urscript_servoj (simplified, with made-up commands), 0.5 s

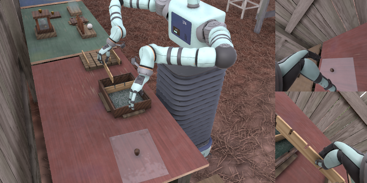R joints 79 68 -89 122 59 -76 116, 486 -199 123, 5 2 -100, 100 -7 5, 1, tips 13 33 104, 18 47 105, 3 47 105. L joints 85 77 -77 108 90 -97 119, 535 325 233, 0 0 -100, -81 -58 0, 81, tips 13 10 103, 18 -89 104, 3 -90 105. Torso joints 282. Base. Camera 912 1065 922, -36 -70 -61, -89 46 0
right: servoj([1.3744, 1.1846, -1.5494, 2.1285, 1.0269, -1.3278, 2.0171])
right: rq_move(251)
right: set_thumb([0.013, 0.033, 0.104])
right: set_index([0.018, 0.047, 0.105])
right: set_middle([0.003, 0.047, 0.105])
left: servoj([1.4801, 1.3448, -1.3468, 1.8865, 1.5661, -1.6904, 2.0826])
left: rq_move(0)
left: set_thumb([0.013, 0.010, 0.103])
left: set_index([0.018, -0.089, 0.104])
left: set_middle([0.003, -0.090, 0.105])
set_torso([0.282])
set_base([0.000, 0.000, 0.0000])

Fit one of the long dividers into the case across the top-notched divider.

right: servoj([1.4821, 0.7519, -1.5444, 1.9735, 1.1693, -1.6181, 2.3029])
right: rq_move(255)
right: set_thumb([0.014, 0.046, 0.099])
right: set_index([0.017, 0.039, 0.102])
right: set_middle([0.004, 0.043, 0.103])
left: servoj([1.4823, 1.3479, -1.3458, 1.8901, 1.5691, -1.6923, 2.0835])
set_torso([0.281])
set_base([0.000, 0.000, 0.0002])
